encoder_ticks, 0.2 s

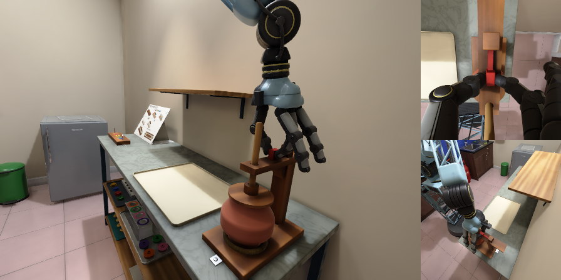R joints -2 37 -39 102 37 43 44, 698 -305 256, 17 -5 -98, -15 -99 3, 10, tips 0 -19 175, 30 100 175, 0 14 177, -30 96 176. Torso joints 590. Camera 246 -513 377, 70 68 -23, 71 -70 7
2022,2467,1609,3213,2465,2534,2548,10,0,-19,175,30,100,175,0,14,177,-30,96,176,590

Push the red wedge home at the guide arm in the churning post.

2025,2483,1612,3186,2466,2544,2558,0,0,-4,169,30,99,175,0,-9,167,-30,96,176,590
